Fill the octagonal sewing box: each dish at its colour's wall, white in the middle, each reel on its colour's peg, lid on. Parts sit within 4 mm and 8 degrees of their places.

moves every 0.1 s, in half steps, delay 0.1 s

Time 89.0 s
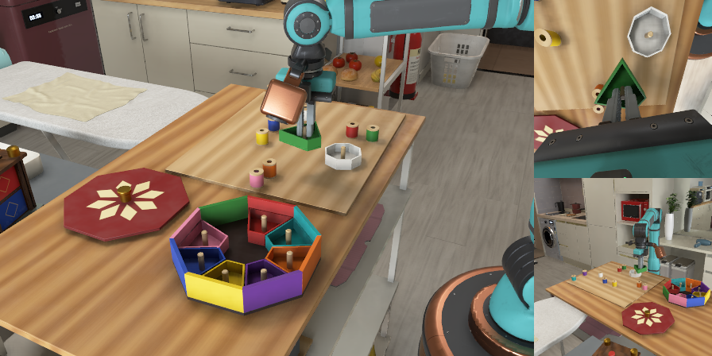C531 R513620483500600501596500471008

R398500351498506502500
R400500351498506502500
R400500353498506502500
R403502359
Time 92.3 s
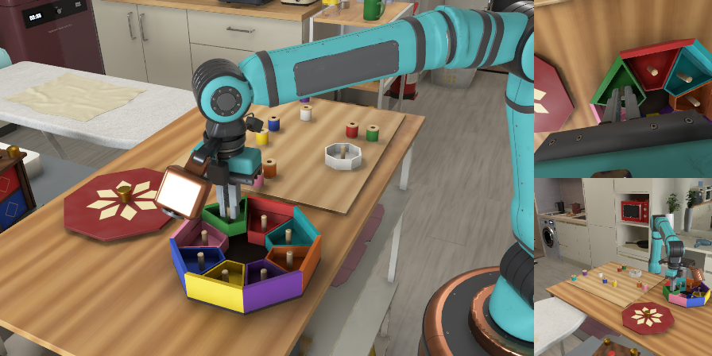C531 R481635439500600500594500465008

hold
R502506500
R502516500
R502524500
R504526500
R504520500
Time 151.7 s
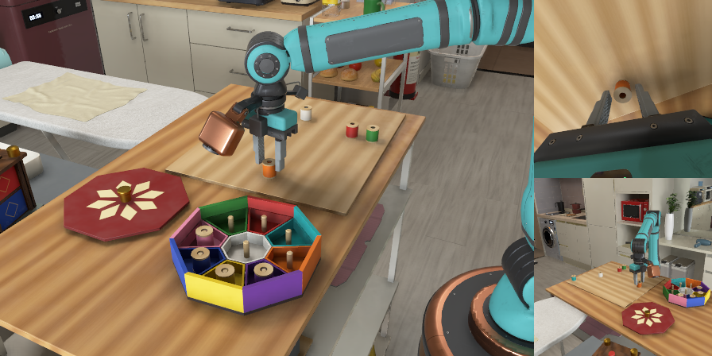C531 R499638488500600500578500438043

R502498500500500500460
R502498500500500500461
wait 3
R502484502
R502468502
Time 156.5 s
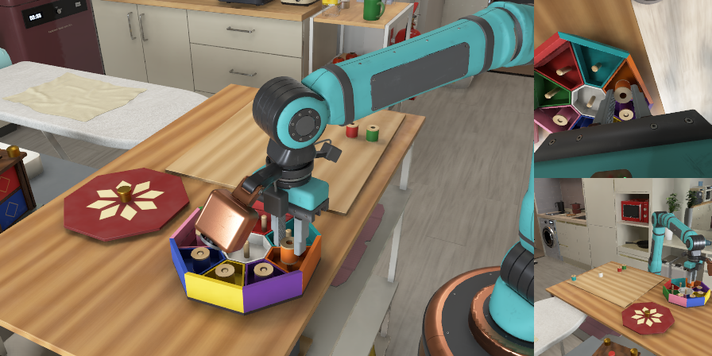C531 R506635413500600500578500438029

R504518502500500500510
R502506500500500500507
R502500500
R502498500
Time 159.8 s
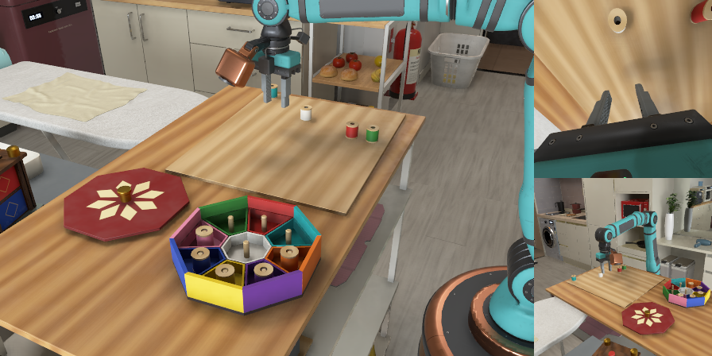C531 R503625551500600499578500438043

R495500686
R496500684
R496502682
R496512674
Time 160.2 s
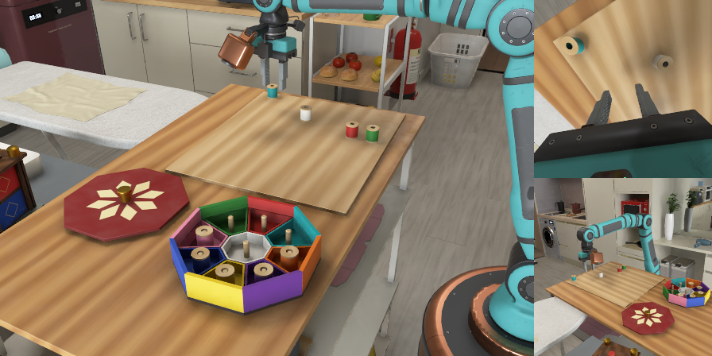C531 R502625576500600499578500438043

R497526656
R498542616
R499550574
R500546536
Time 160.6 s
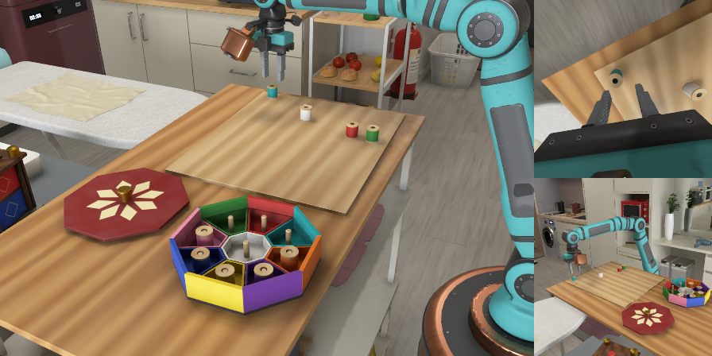C531 R502631597500600499578500438043

R501536514
R500522502
R500512498500500500500
hold
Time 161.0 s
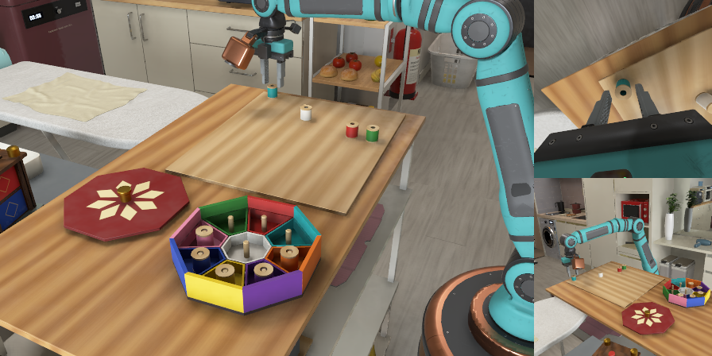C531 R502636599500600500578500438043

hold
hold
R502496498
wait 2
R500496496
R500496494
hold
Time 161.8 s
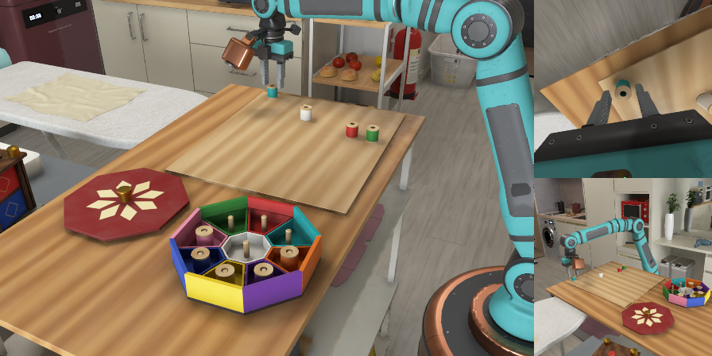C531 R502636599500600500578500438043

hold
hold
hold
R500504498
R500510498
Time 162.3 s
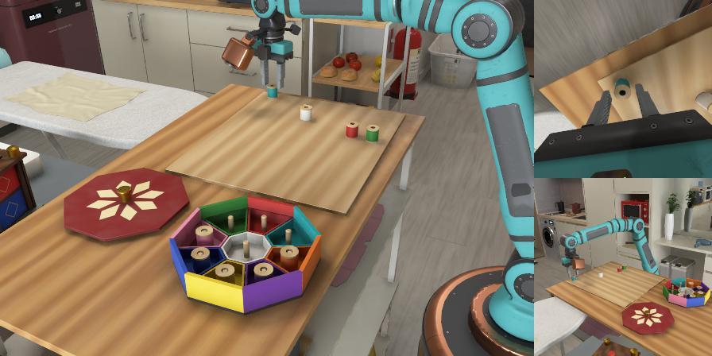C531 R502636598500600500578500438043

R500512498
R500510498
hold
hold
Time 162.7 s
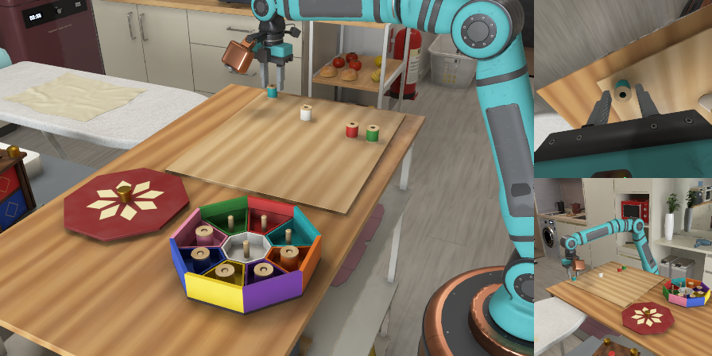C531 R502638598500600500578500438043

hold
R502498498500500500460
R502496498500500500460
R502496498500500500460
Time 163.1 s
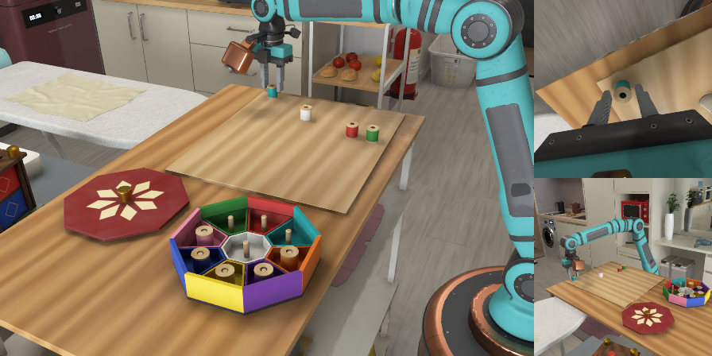C531 R502638598500600500578500438029

R500496498500500500490
R500498498500500500490
R500498498500500500490
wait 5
R502484498
R502468498
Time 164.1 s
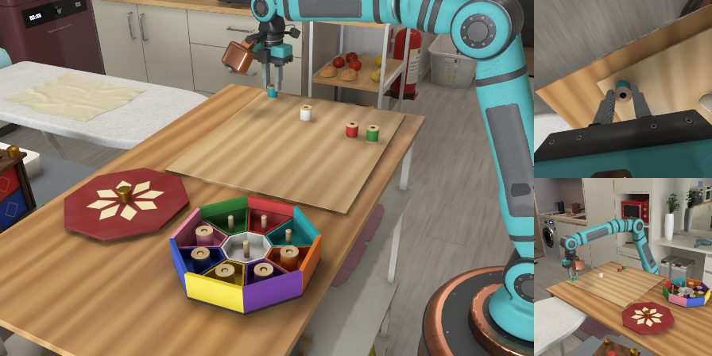C531 R502638598500600499578500438029

R502448496
R502432494
R501422478
R501418454
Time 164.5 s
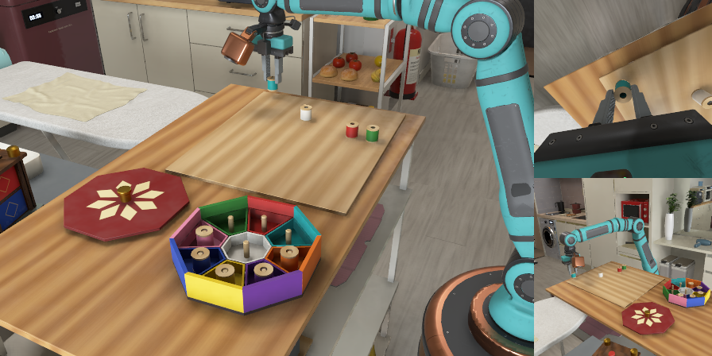C531 R502629598500600500578500438029

R504428412
R507442372
R507464342
R508478326
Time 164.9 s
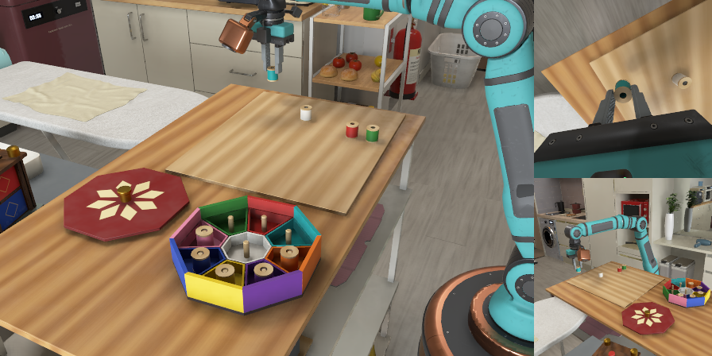C531 R502620579500600500578500438029

R506492322
R506496320
R508498320
R508498320
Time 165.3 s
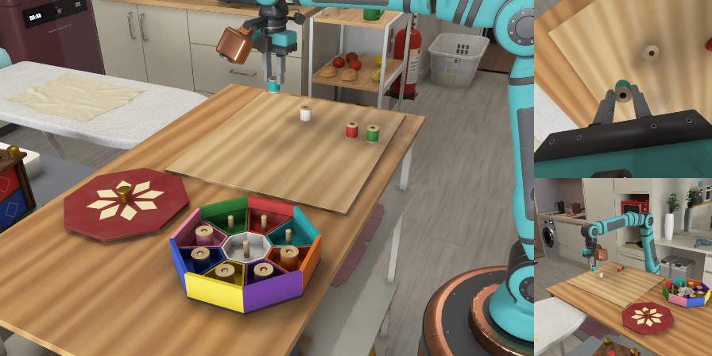C531 R503619555500600500578500438029

R510498320
R508498320
R508498320
R508498320
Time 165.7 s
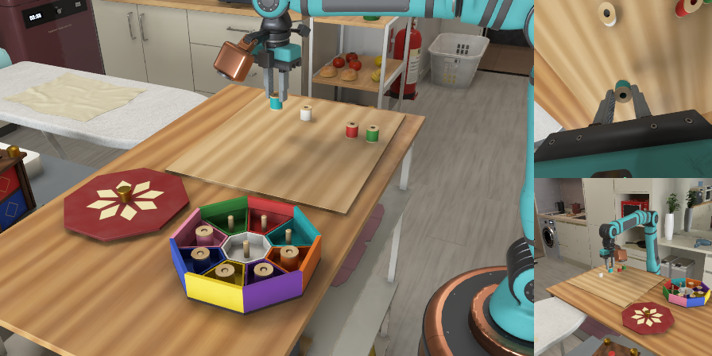C531 R504619527500600500578500438029

R508498320
R508496322
R508498320
R506498322
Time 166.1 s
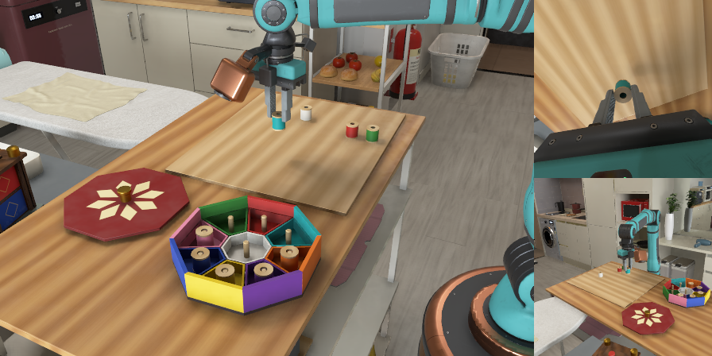C531 R505619496500600500578500438029

R506498320
R508498320
R508498320
R508498320
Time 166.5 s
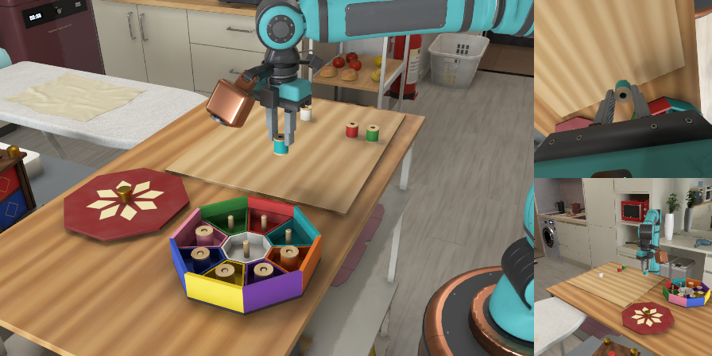C531 R505619472500600500578500438029

R508498322
R508498322
R507500330
R507504344
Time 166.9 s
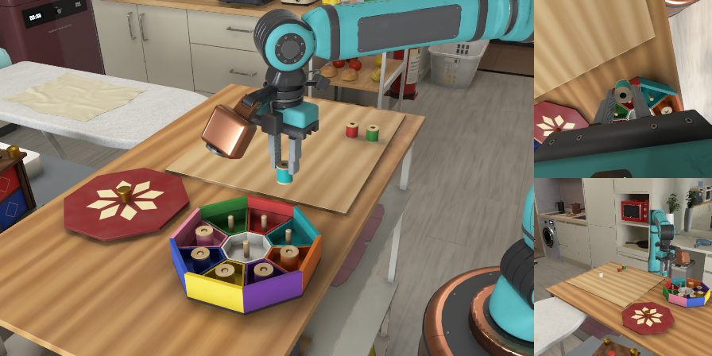C531 R506619442500600500578500438029

R504512376
R504518410
R504516448
hold
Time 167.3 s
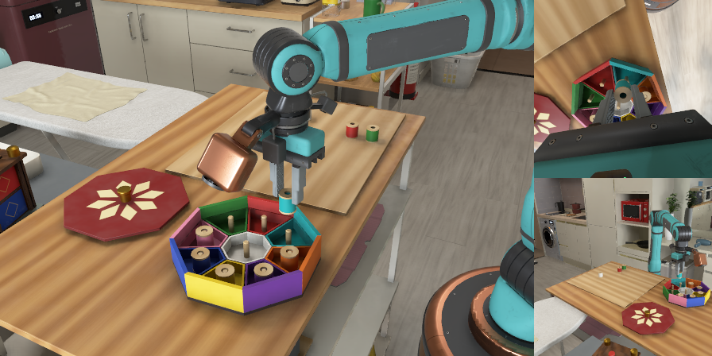C531 R506622428500600500578500438029

hold
R502498498
hold
hold
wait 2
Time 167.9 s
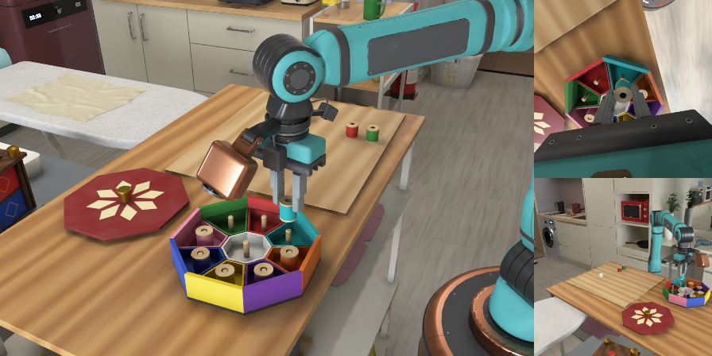C531 R506622427500600500578499438029

R502498504
hold
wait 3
R504510502
R504524502
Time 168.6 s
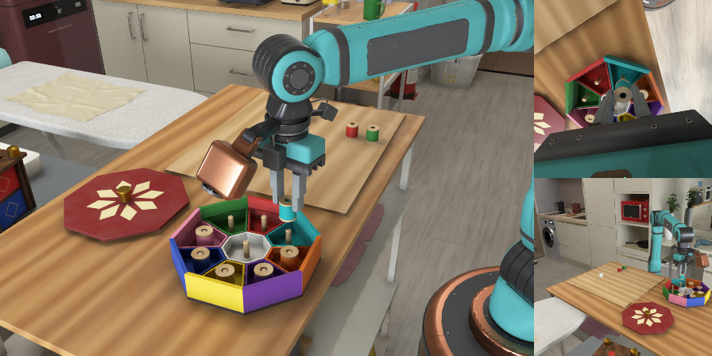C531 R506623428500600500578499438029

R504534502
R504538500
R502532500
R502524500
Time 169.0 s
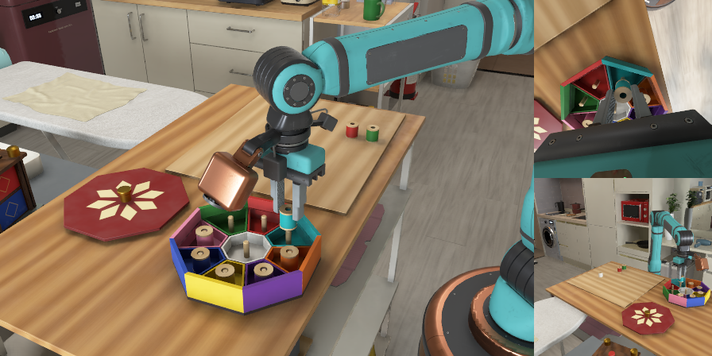C531 R507629428500600500578499438029

R502514502
hold
hold
hold
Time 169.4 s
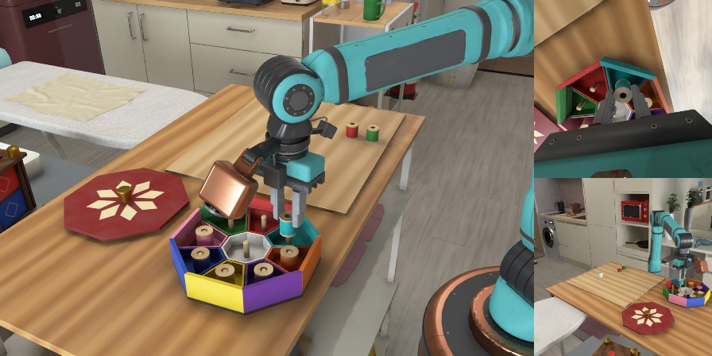C531 R507631428500600500578499438029

R502512500
R502526500
R502536500
R504538500
R504528500
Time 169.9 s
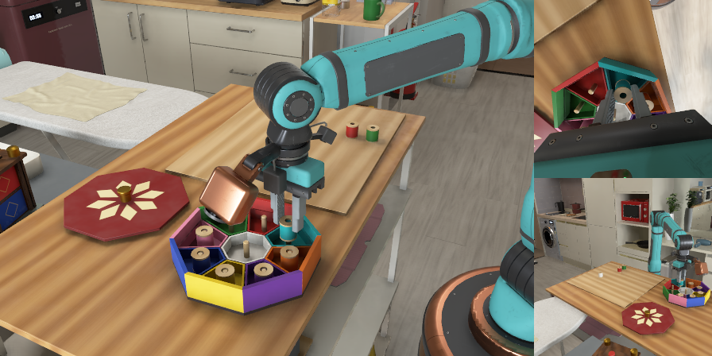C531 R506635428501600500578499438029

R504518500500500502510
R502508500500500502507
hold
R502498502
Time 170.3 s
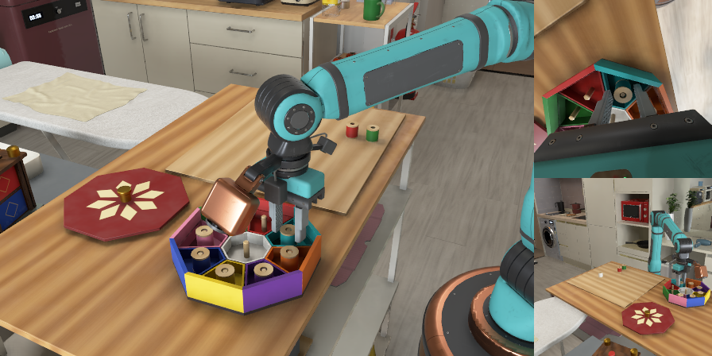C531 R507638427500600500578500438036

hold
hold
R504488500
R504480500
R504468500
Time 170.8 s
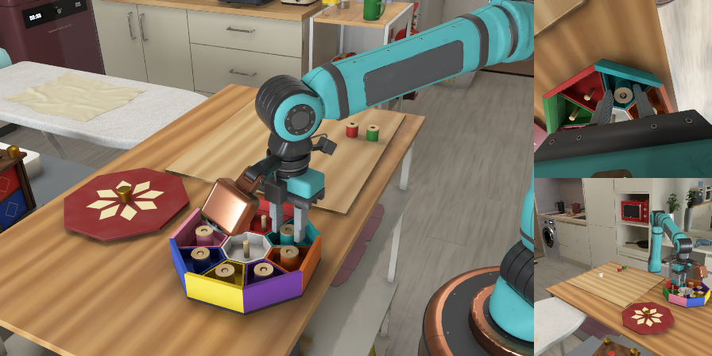C531 R507637428500600500578500438036

R504460504
R507450517
R516444535500500500507
R531448574
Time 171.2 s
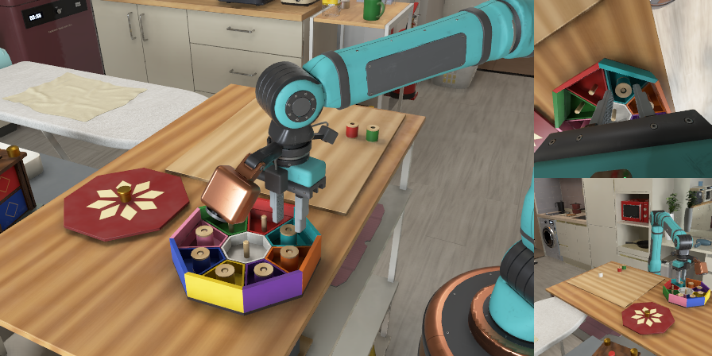C531 R507631429500600500578500438037

R547458609500498500500
R559472640500496500500
R566484657
R569492665502494500500
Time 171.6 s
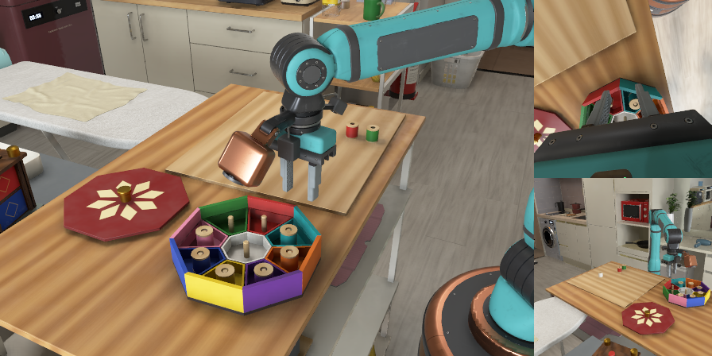C531 R515626448500600499579500439043

R569496669
R571496669502494500500
R571498669
R571498671500494500500
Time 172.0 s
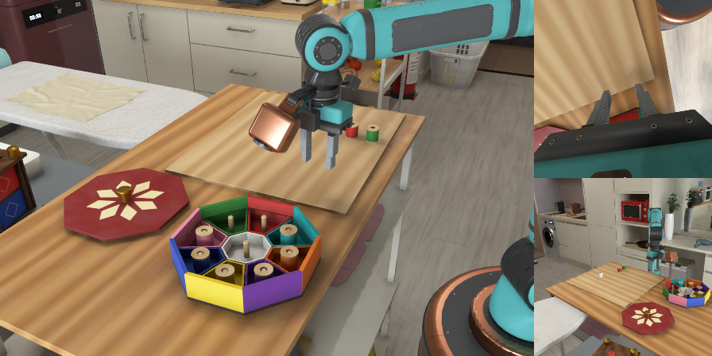C531 R526625476500600499581500441043

R571498671
R569498671502496500500
R571498669502496498500
R571498669502494498500
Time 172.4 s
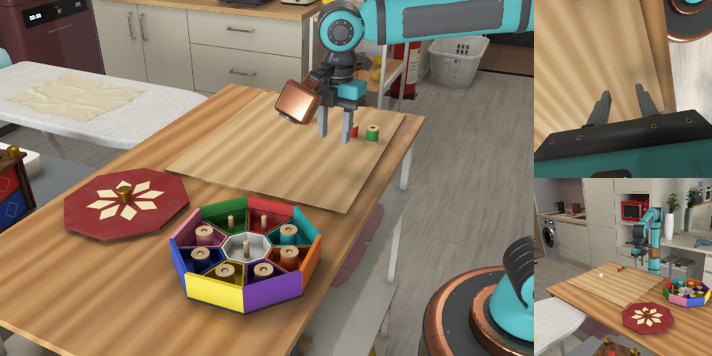C531 R536625499500600499582500443043

R569502669
R565512659502496500500
R558526644502496500500
R545540605
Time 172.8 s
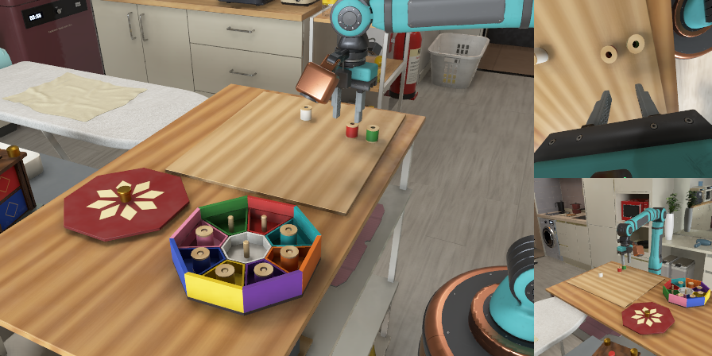C531 R546627524500600498584499445043

R529550568
R516548533
R507538515
R504524504
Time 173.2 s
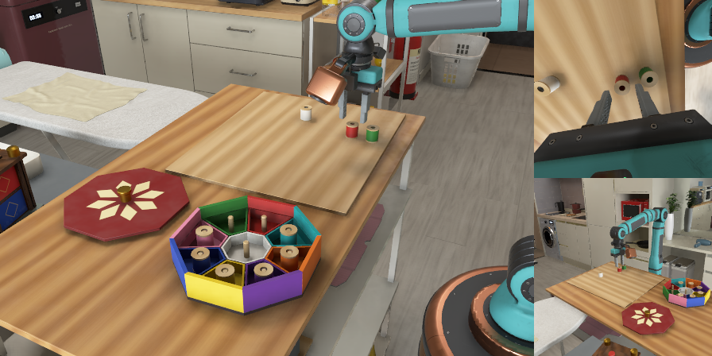C531 R549634532500600499584500446043

R502510502502500500500
hold
hold
hold
hold
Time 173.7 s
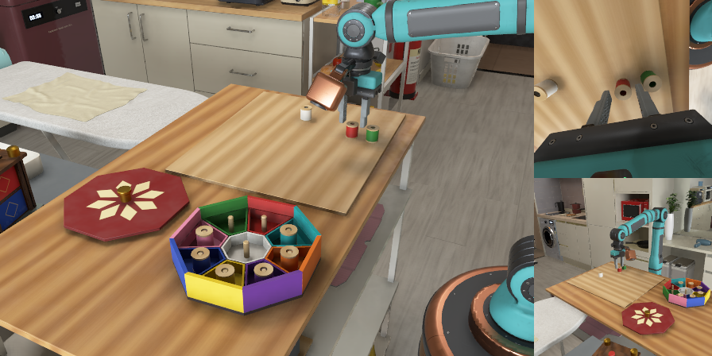C531 R549636533500600500584500446043

hold
R500500496
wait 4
R502504500
R502510500
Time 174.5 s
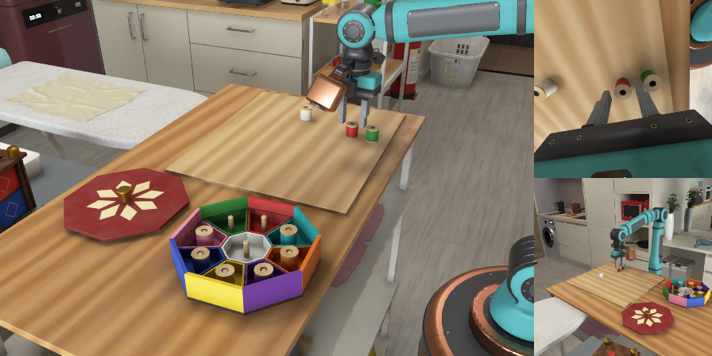C531 R549636532500600500584500446043

R502512500
hold
R502504498
hold
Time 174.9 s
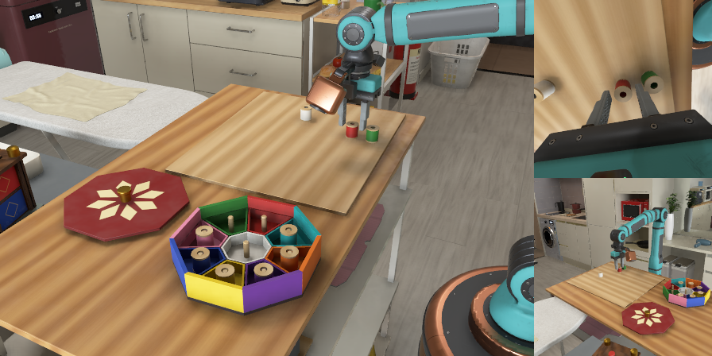C531 R549638533500600500584500446043

R502500498500500500460
R502498500500500500460
R502498500500500500467
hold
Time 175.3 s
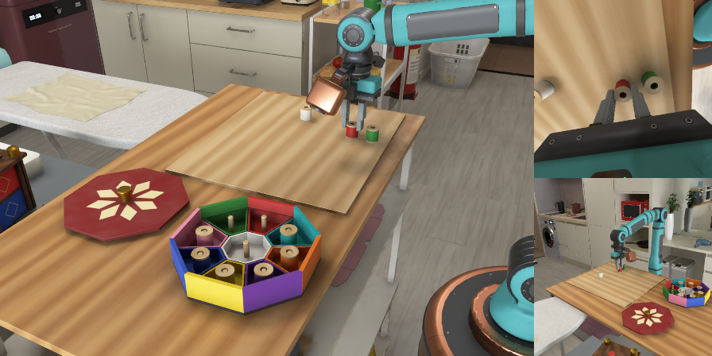C531 R549638532500600500584500446027

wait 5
R502484498
R502470498
R502450498
R500436496
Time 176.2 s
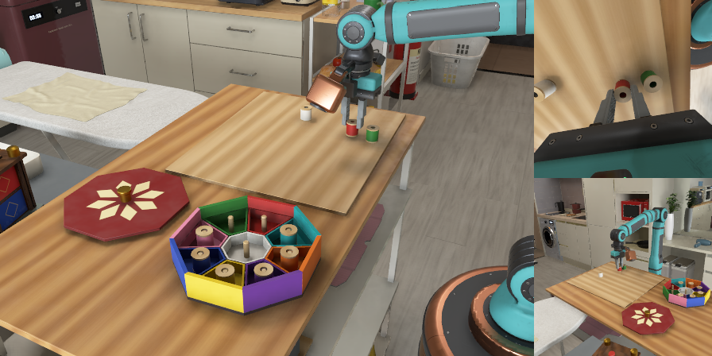C531 R549635532500600500584500446027

R491422481
R479416458
R455428419
R436446383
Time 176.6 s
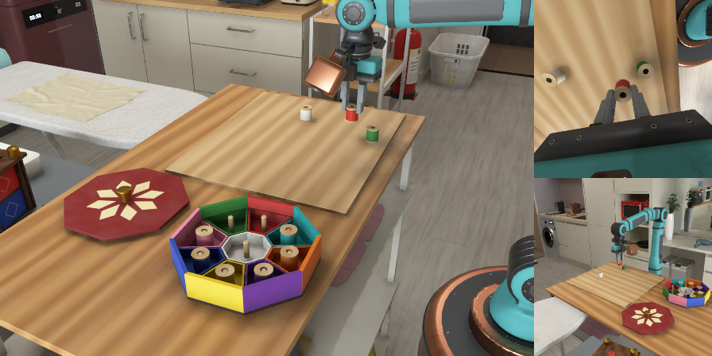C531 R546623528500600500584500446027

R422468356
R414482342
R413492336
R411496334
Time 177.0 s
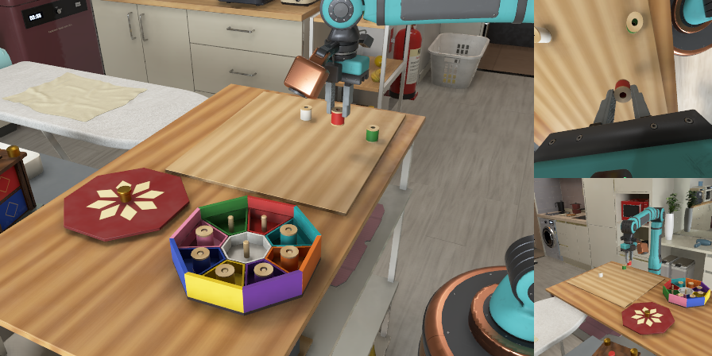C531 R532619502501600501584500446027

R411498334
R409500333
R409500331
R409500331
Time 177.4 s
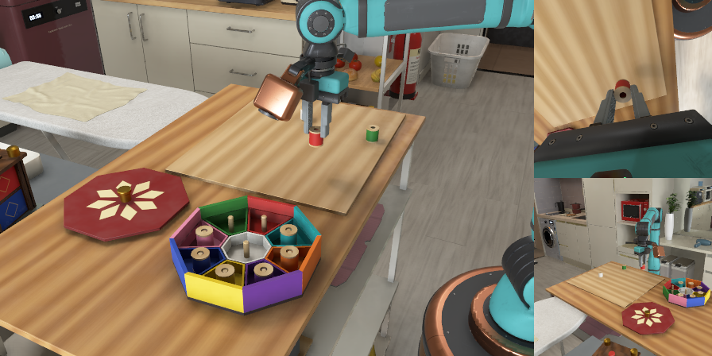C531 R519619480501600501584500446027

R411500332
R411500336
R414502342
R422506354
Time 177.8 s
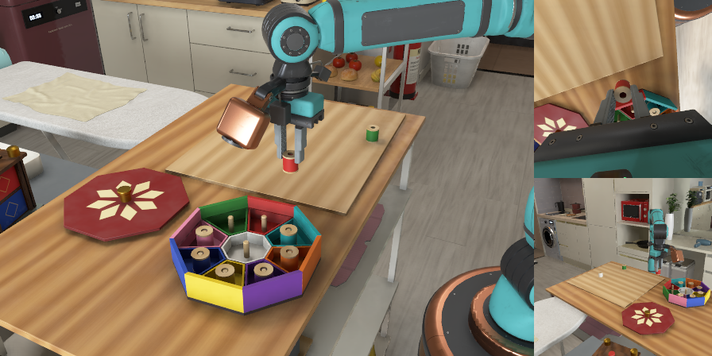C531 R505619455501600500584500446027

R436514381
R454520413
R473518448
hold
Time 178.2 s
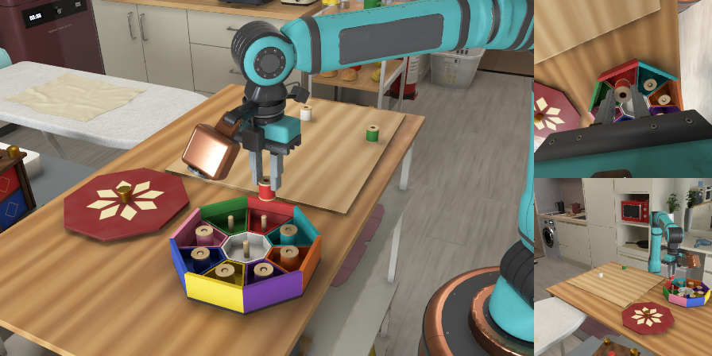C531 R496622438500600500584500446027

hold
hold
hold
hold
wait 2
